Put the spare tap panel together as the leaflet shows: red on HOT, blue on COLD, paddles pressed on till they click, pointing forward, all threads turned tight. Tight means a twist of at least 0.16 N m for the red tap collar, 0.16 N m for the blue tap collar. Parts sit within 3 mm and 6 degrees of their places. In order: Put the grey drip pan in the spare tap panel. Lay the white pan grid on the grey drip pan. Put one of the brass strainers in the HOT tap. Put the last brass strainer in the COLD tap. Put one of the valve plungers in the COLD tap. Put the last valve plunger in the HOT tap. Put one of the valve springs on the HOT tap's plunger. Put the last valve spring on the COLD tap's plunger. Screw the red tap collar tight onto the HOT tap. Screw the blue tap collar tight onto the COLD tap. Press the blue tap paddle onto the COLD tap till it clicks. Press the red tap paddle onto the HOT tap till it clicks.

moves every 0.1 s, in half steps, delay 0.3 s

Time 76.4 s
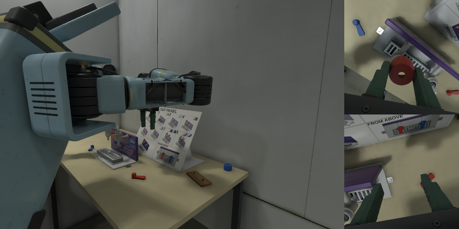C508 R473546462501600500568500426060e519500402 L415531504501600500593499463036e341493488

hold
hold
R508508471500494500500 L497500496500466500500
R522516439500490500500 L496500491500432500500
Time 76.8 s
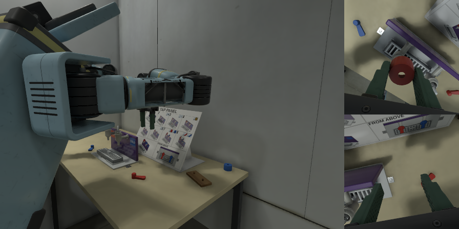C508 R473546462501600500568500426060e519500402 L415531504501600500593499462036e341493489

R548522424500486500500 L494500486500416500500
R571528426500482500500 L492500485502408501500e488494501
R589532440499480502500 L493502487500404500500e487490500
R601530457499482502500 L493500487500404500500
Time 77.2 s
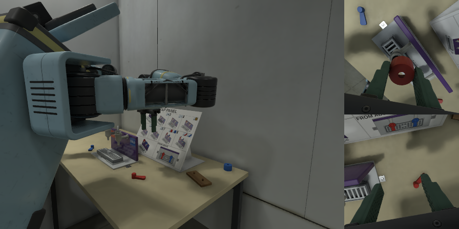C508 R476549453501600501571500430060e522501396 L414531502501600500600499495036e340494489

R608530474500482500500 L493502487500404500500
R612530488498484499500 L493502487500408500500
R613528499498486499500 L495500488500424500500
R614528506501486498500 L496500491500444500500e496492500
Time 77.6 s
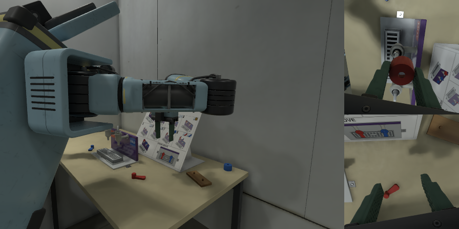C508 R497555441500600501581500441060e529504374 L413531499501600500578499562036e337492489

R614528514501486498500e501502489 L497500496500468500500
R613528517500488500500e500498509
R611526525500490500500
R611530530501490498500
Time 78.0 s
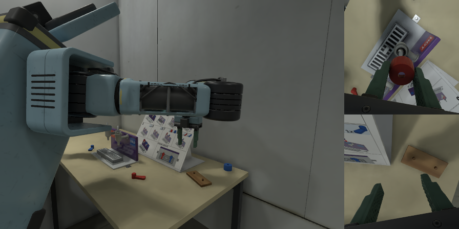C508 R522562440500600500587500450060e530507364 L411532497501600500537500593036e336492489

R609532533501490498500
R605534536501490498500
R593536534501492498500
R577534533501494498500
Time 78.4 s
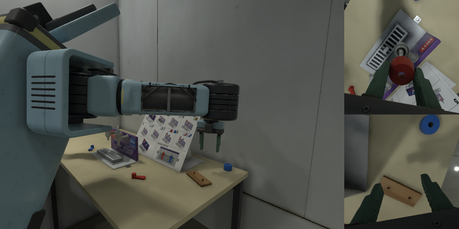C508 R547568444500600500591500457060e529508369 L411532497501600500536500593036e335492489

R551532524501496498500
R526526515
R511514510
R502504505
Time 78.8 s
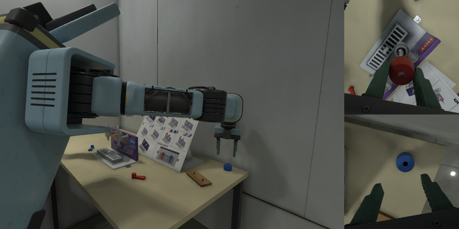C508 R566576450500600500593500463060e526512384 L411532497501600500536500593036e335492489

hold
hold
hold
hold
hold
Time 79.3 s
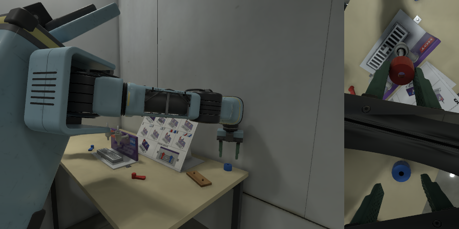C508 R568579451500600500593500463060e524514389 L411532497501600500536500593036e335492489

R501498503
hold
R499500502
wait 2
R501520498 L501528498
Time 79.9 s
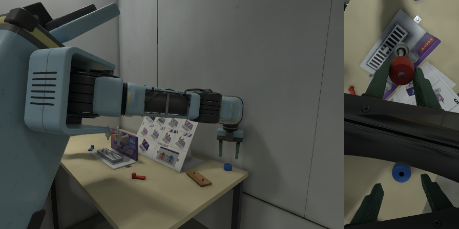C508 R568578451500600500593500463060e524514389 L411532497501600500536500593036e335492489

R503540499 L502554496
R502548501 L501558498501500498500
R501542503500498500500 L501550498
R500532500 L501544498
R500522500500500500490 L500538500
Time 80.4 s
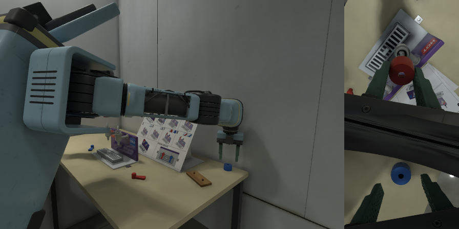C508 R569584451500600500593500463060e523517391 L412539497501600500536500593036e335497489

R500516500e495500509 L500530500
R500510500500500500469 L500524500
L500522500
L501520498
